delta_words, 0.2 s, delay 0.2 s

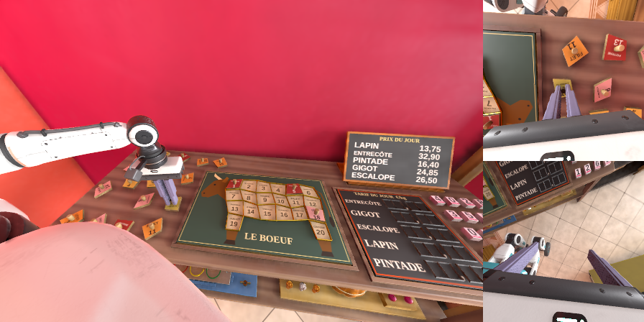R 465 198 -96, 0 100 0, 81 0 -59, 128. L -236 441 350, 0 100 0, -100 0 -8, 11. Base. Head 36 38. Camera 467, 0 62 79, 100 0 0

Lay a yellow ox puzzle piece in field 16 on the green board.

L right 1 up 14 ccw 1 close 11 B500500500 E499500
